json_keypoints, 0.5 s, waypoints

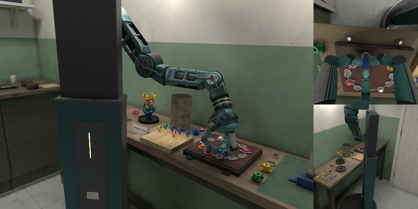R -196 -463 891, 0 0 -100, 91 42 0, 16, tips 0 -17 136, 14 8 136, -14 8 137. Base. Camera -918 -278 1254, 96 5 -27, 6 -100 3
{"arm": {"points": [-195.6, -462.3, 1011.4, -212.2, -470.3, 891.4, -179.4, -455.0, 891.3], "thumb": [0.0, -16.6, 136.2], "index": [14.0, 8.1, 136.2], "middle": [-14.1, 8.1, 136.6]}, "base": [0.0, 0.0, 0.000]}

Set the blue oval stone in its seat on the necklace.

{"arm": {"points": [-195.4, -461.3, 996.2, -209.9, -468.8, 876.2, -181.2, -454.0, 876.2], "thumb": [0.0, -14.2, 134.9], "index": [13.2, 6.2, 135.4], "middle": [-12.9, 6.0, 136.1]}, "base": [-0.6, 0.0, -0.001]}
